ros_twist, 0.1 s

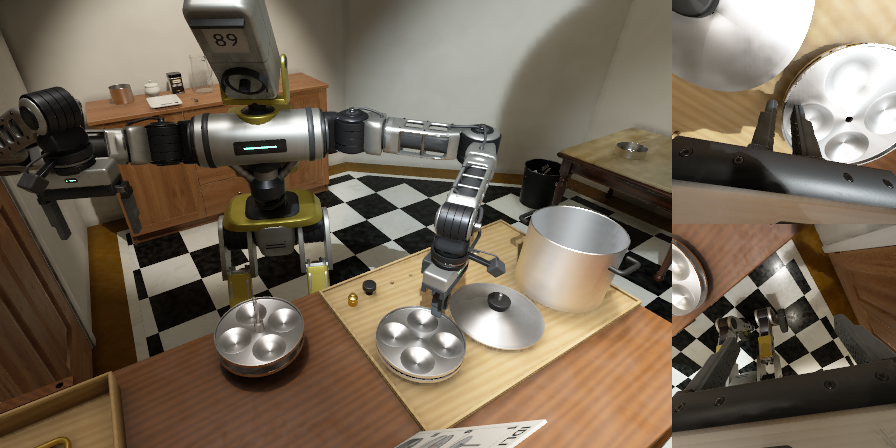R 340 -280 258, 0 0 -100, 0 -100 0, 110. L 425 341 54, 0 0 -100, 70 -72 0, 18. Base. Camera 968 60 638, -83 11 -55, 14 99 -2

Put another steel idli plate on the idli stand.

right_twist: {linear: {x: 0.000, y: 0.000, z: 0.000}, angular: {x: 0.00, y: 0.00, z: 0.00}}
right_gripper: {position: 0.110}
left_twist: {linear: {x: -0.001, y: -0.002, z: -0.018}, angular: {x: 0.00, y: 0.00, z: 0.00}}
left_gripper: {position: 0.018}
cmd_vel: {linear: {x: 0.000, y: 0.000}, angular: {z: 0.00}}
